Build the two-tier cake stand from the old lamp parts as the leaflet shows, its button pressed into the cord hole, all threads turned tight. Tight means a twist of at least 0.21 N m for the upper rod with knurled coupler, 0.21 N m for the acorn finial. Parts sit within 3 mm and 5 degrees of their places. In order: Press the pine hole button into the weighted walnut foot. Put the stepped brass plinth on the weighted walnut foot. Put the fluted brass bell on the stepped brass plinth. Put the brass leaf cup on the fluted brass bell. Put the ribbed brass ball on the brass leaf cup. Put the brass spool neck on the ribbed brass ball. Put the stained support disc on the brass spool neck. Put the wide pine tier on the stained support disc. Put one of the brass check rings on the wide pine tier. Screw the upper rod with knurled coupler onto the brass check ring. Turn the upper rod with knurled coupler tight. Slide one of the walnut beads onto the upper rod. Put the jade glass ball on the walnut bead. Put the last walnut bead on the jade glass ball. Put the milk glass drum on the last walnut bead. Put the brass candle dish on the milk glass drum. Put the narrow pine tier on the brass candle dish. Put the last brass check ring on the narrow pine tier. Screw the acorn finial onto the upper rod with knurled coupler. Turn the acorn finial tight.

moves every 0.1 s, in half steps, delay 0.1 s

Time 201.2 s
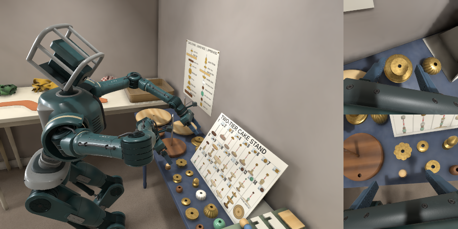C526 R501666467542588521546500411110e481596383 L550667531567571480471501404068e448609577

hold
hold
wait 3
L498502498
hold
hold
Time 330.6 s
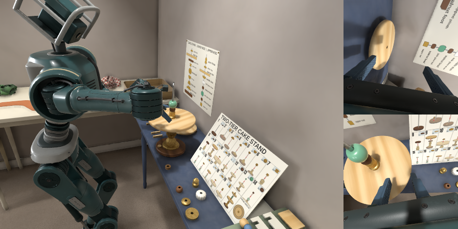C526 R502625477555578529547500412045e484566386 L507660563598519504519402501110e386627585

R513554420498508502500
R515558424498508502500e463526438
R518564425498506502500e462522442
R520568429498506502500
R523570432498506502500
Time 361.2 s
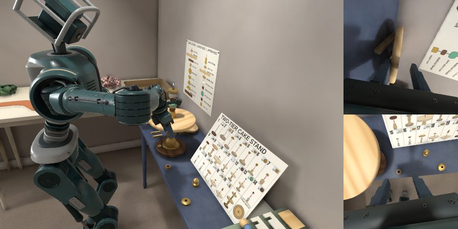C526 R506634456532593515543500410052e478562376 L517669565598519504519402501036e393634577

R522564424500504500500 L500500500500500500464
R524564424500504500500 L500500500
R526564425500506500500
R526564427498506500500
R528564427498506500500
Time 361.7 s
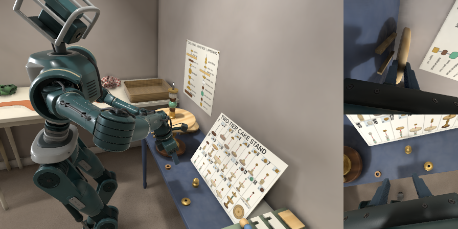C526 R512652436532594514539500408052e469571363 L517669565598519504519402501016e393634577

R530564427500506500500e477514478
R528564425500506500500
R527558431500504500500
R525552440500504500500e483526487
R518538456
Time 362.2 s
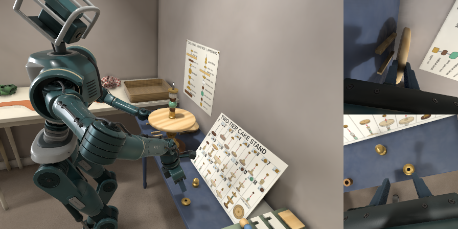C526 R520669417532594512535500406052e464576359 L517669565598519504519402501016e393634577

R511522471500502500500
R506508489
hold
R498500500
hold
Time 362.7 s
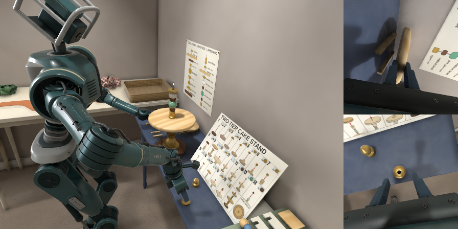C526 R521672413532594512534500406052e463578358 L517669565598519504519402501016e393634577

R500500500
hold
hold
L500496498
hold
L500496500
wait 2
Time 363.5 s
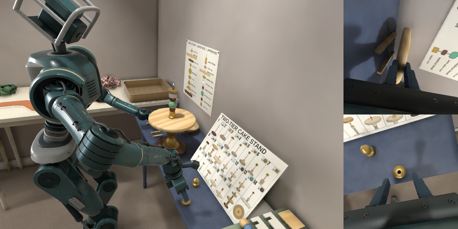C526 R521672413532594512534500406052e463578358 L517669565598519504519402501016e393634577

R510524508
R519546515
R521552514
R516544509
R507530505
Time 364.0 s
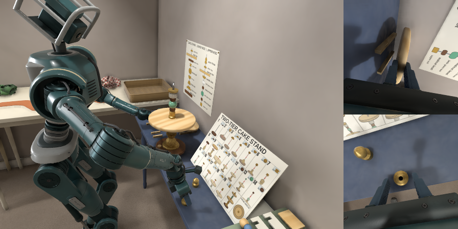C526 R525682416532594512534500406052e469582365 L517669565598519504519402501016e393633577

R500520502500500500473
hold
R500502498
hold
hold
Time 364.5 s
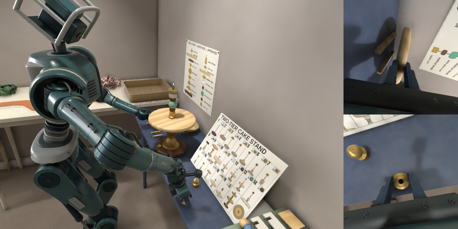C526 R525684416532594512534500406037e470584366 L517669565598519504519402501016e393634577

hold
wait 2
R499474504500498500500
R498446511
R491428528500496500500
R483422548500494500500
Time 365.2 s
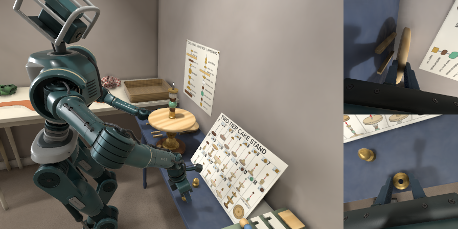C526 R524675419532594513536500407037e468580363 L517669565598519504519402501016e393634577

R482418561498494500500
R480418565498492500500e512468508
R480420565500492500500e517470513
R478420566500492502500e516470517
R478420566500492502500e518470521
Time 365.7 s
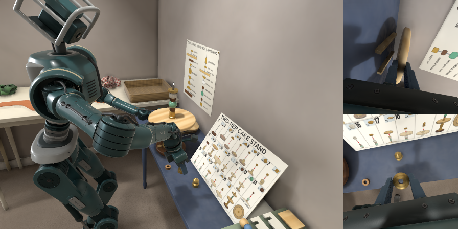C526 R519652436531594514542500409037e471572366 L517669565598519504519402501016e393634578

R480420563500492500500e519468525
R480420565500492500500e522466530
R480420565500492500500e523468534
R480420563500494500500e522462536
R480420563500494502500
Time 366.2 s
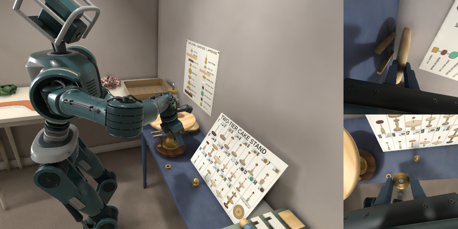C526 R514630454530594516548499412037e477562374 L517669565598519504519402501016e393634577

R480420565500492502500
R480420565500492500500
R480420563500492500500
R480418563502492500500e510452551
R480418565502492500500
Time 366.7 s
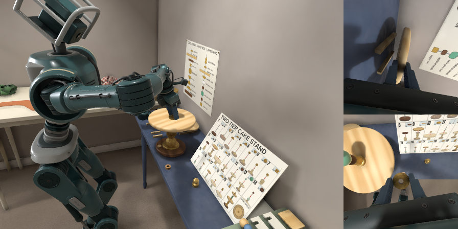C526 R508608471529594518554500416037e482551387 L517669565598519504519402501016e393634578

R480420565500492500500
R480420565500492500500
R482418563500492500500
R480420563500492500500
R480420563500492500500e492456561
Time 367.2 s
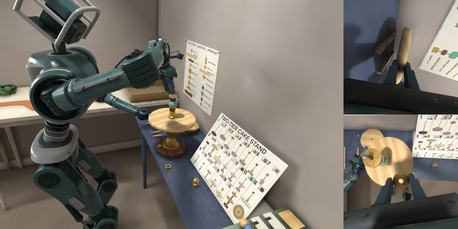C526 R503586489527594520560500420037e483540403 L517669565598519504519402501016e393634578

R482426561500494500500
R484432554502494500500
R489452537502496500500
R493468524
R496486511500498500500
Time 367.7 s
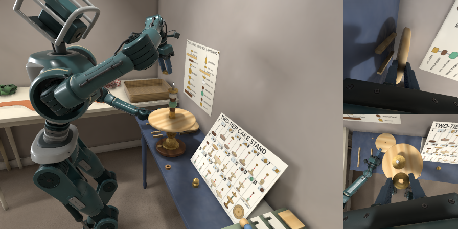C526 R499570502526594522563500423037e481533415 L517669565598519504519402501016e393634578

hold
hold
hold
R500500500
L500484500
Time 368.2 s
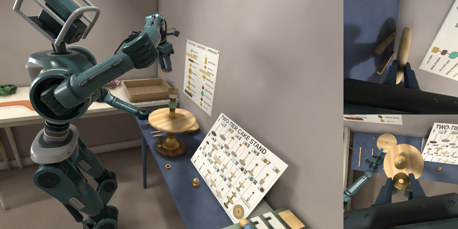C526 R499570502526594522564500423037e481532416 L517669565598519504519402501016e393634578

L500460500
L498434500502504498500
L496412501501510496500
L494400501499518494500
L492398502499522494500
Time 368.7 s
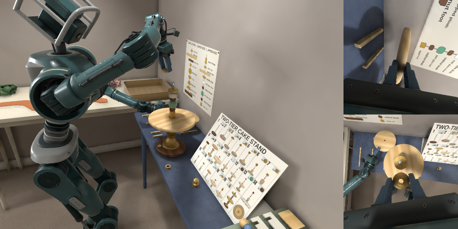C526 R499570502526594522564500423037e481532416 L516650565598518497518402500016e393622590

L490398500500524492500
L490396500500526492500
L492398502498526492500
L493398504496524493500
L492398502496524493500
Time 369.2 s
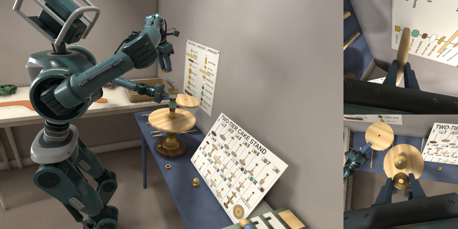C526 R499570502526594522564500423037e481532416 L513623566596512474512401497016e389604601

L490396502498524492500
L490398502498524492500
L490398502496524493500
L492400500496524493500
L493398493496526493500e513486504
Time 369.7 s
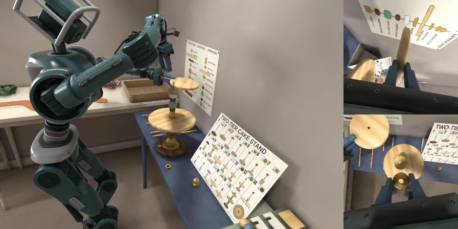C526 R499570502526594522564500423037e481532416 L510595566587506452505400497016e388593605

L497410474496526493500
L503428444495526493500
L500448420495524495500
L489468406497524496500
L478484402497524496500
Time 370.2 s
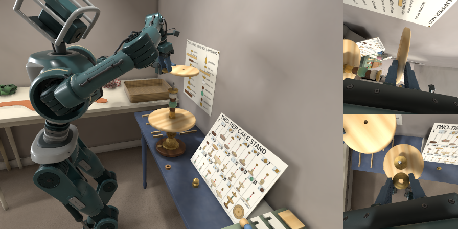C526 R499570502526594522564500423037e481532416 L509578550573501432501400499016e397593604

L472494402498524498500
L471498408500522500500
L471498414500520498500
L476500431500516498500
L482500453500512500500
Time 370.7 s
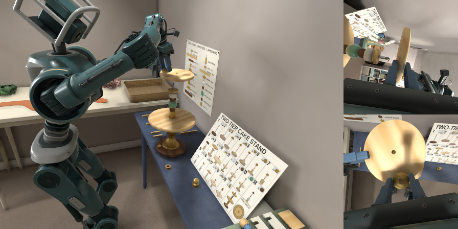C526 R499570502526594522564500423037e481532416 L502578526559500419500400499016e404595602

L491498475
L496498491498502498500
hold
hold
hold
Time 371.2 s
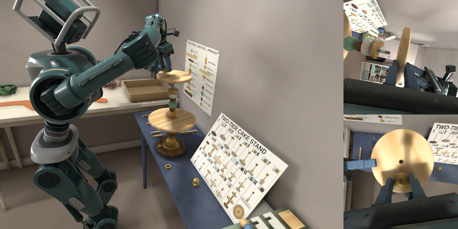C526 R499570502526594522564500423037e481532416 L501577522557500418500400500016e405595602

hold
L500500500
hold
L500500500
L500500500
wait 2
L499508506
L498518511
L498524511
